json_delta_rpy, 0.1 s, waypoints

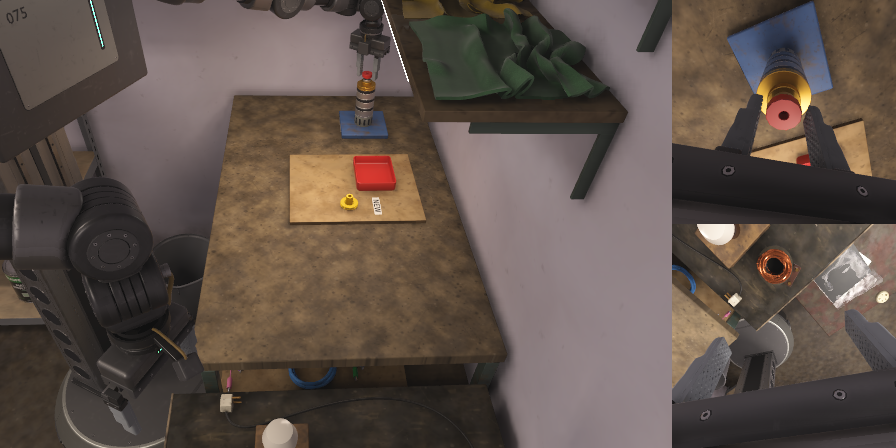R 538 -333 285, 0 0 -100, 0 -100 0, 110. L 378 816 189, 0 0 -100, 100 -9 0, 41. Base. Camera 880 -578 929, -28 68 -68, 91 42 4

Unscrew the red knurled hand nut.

{"right": {"position": {"x": -0.1, "y": 0.0, "z": 0.1}}, "left": {"rotation": {"roll": 0.0, "pitch": -0.3, "yaw": -1.4}}}
